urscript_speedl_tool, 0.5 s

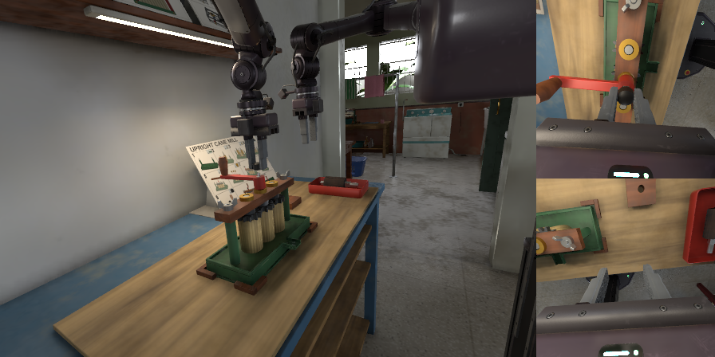R 121 103 823, 2 100 -1, 55 0 83, 50. L -37 133 641, 0 100 0, 85 0 -53, 22. Base. Camera 376, -2 26 97, 100 8 0

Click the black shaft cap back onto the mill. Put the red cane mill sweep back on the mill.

speedl(in_tool([0.000, 0.000, 0.000, 0.00, 0.00, 0.00]), a=5) # right
rq_move(138) # right
speedl(in_tool([0.001, 0.000, 0.005, 0.00, 0.00, 0.00]), a=5) # left
rq_move(255) # left
set_base([0.000, 0.000, 0.000])
